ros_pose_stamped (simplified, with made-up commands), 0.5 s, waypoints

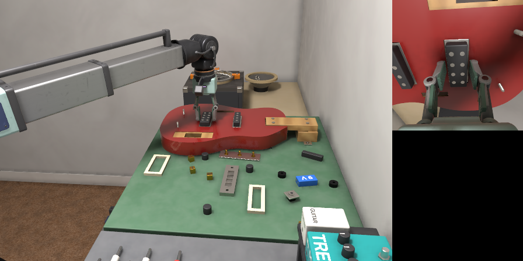R 715 -555 69, 0 0 -100, 0 100 0, 40. Base. Camera -322 -708 526, 88 16 -44, 16 -99 -5
pose: {position: {x: 0.7154, y: -0.5549, z: 0.0689}, orientation: {x: -0.002, y: -1.000, z: 0.000, w: 0.001}}
gripper: {position: 0.0403}
base: {forward: 0.0000, left: 0.0000, turn_left: 0.000}

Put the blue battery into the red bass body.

pose: {position: {x: 0.7083, y: -0.5621, z: 0.0911}, orientation: {x: -0.002, y: -1.000, z: 0.001, w: 0.001}}
